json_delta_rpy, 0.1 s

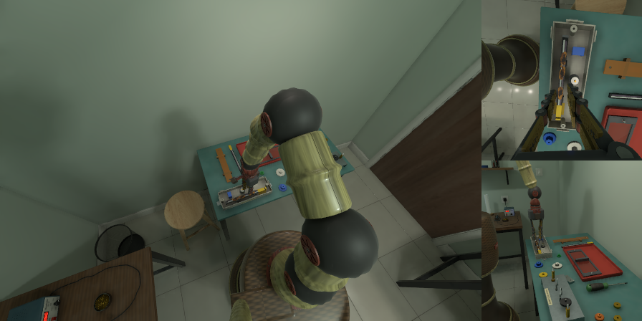R 448 79 845, -1 0 -100, 94 34 -1, 25. Base. Camera 47 182 1745, 55 -8 -83, -15 -99 0

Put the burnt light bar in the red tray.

{"arm": {"position": {"x": -0.4, "y": -1.2, "z": 0.0}, "rotation": {"roll": -0.1, "pitch": 0.1, "yaw": -0.7}}}
